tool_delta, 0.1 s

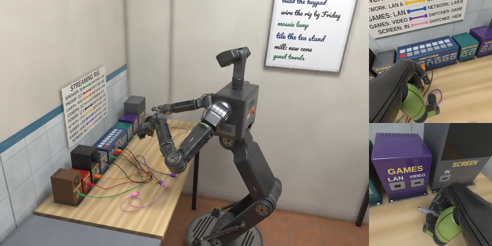R -232 1012 2058, -35 89 -31, -66 1 75, 0, tips 18 36 106, 19 56 107, 7 43 70, -10 40 62, -21 39 56. L -193 860 1676, 7 87 49, 99 0 -15, 11, tips 17 -29 106, 17 -65 108, 7 -43 74, -10 -40 66, -21 -39 59. Base. Camera 1826, 2 42 91, 100 -4 0

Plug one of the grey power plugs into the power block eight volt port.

R504478489508500487500t500507497i501493497m500500497r500500497l501501499 L500500500500500500501t500500501i500500500m500500500r500500500l500500500 B500500500
